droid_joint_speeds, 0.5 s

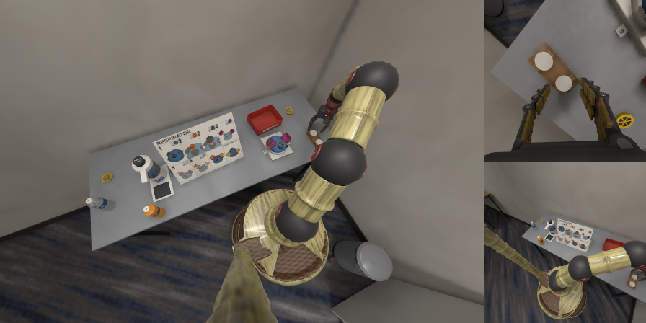R joints 42 37 28 74 0 41 -9, 524 -445 71, 0 0 -100, 54 84 0, 68. Torso joints 266. Base. Camera 36 170 935, 40 -10 -91, -25 -97 0

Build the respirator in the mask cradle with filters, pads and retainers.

[0.01, 0.09, 0.01, -0.05, 0.00, -0.05, -0.01, 0.49, 0.000, 0.000, 0.000, 0.000]
